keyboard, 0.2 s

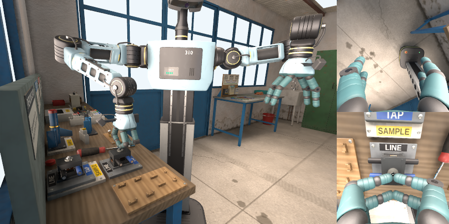R -147 265 553, 0 100 0, -62 0 78, 0, tips 19 -8 109, 19 9 109, -19 6 108, -19 -6 108. L 401 74 537, 0 100 0, -100 0 5, 112, tips 19 66 131, 19 -66 131, -19 -66 131, -19 66 131. Base. Camera 327, 1 22 98, 100 -3 0

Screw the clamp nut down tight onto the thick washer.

R> d1 r1 s8 e24 x1
